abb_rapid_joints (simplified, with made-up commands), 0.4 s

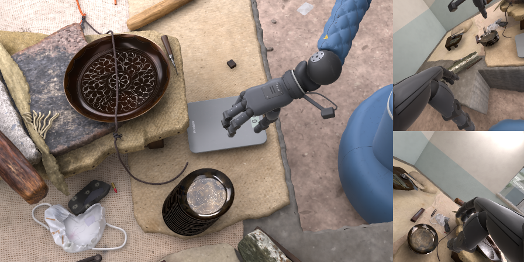R joints 10 12 -15 92 -43 -56 67, 560 -332 308, 37 -26 -89, 73 -51 45, 55, tips 17 11 124, 27 83 125, 6 83 124, -13 40 67. L joints 6 5 -67 103 -32 -84 66, 295 -43 263, 0 0 -100, -100 0 0, 96, tips 17 13 122, 29 -106 123, 6 -107 125, -18 -107 121. Torso joints 337. Camera 1073 64 1420, -34 -37 -86, -63 77 -8
T_ROB_R: MoveAbsJ [10.1,12.4,-14.8,91.7,-42.6,-55.8,66.9], v10, fine, tool0;
T_ROB_R: g_MoveTo 55.3;
T_ROB_R: Set_thumb [17.0,11.0,123.8];
T_ROB_R: Set_index [26.8,82.6,124.6];
T_ROB_R: Set_middle [5.6,83.2,124.5];
T_ROB_R: Set_ring [-13.1,40.2,67.1];
T_ROB_L: MoveAbsJ [6.5,4.5,-66.9,102.8,-31.7,-83.9,66.5], v10, fine, tool0;
T_ROB_L: g_MoveTo 96.0;
T_ROB_L: Set_thumb [16.9,12.6,122.0];
T_ROB_L: Set_index [29.1,-105.9,123.5];
T_ROB_L: Set_middle [5.6,-106.9,124.6];
T_ROB_L: Set_ring [-18.0,-107.0,121.0];
Set_torso [337.5];

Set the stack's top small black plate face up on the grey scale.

T_ROB_R: MoveAbsJ [10.2,12.6,-14.8,94.6,-42.6,-57.4,66.2], v150, fine, tool0;
T_ROB_R: g_MoveTo 55.8;
T_ROB_R: Set_thumb [17.1,10.7,123.9];
T_ROB_R: Set_index [26.7,82.8,124.6];
T_ROB_R: Set_middle [5.6,83.2,124.4];
T_ROB_R: Set_ring [-13.1,40.2,66.6];
T_ROB_L: MoveAbsJ [7.8,5.2,-68.7,104.3,-32.5,-85.4,67.6], v150, fine, tool0;
Set_torso [295.4];
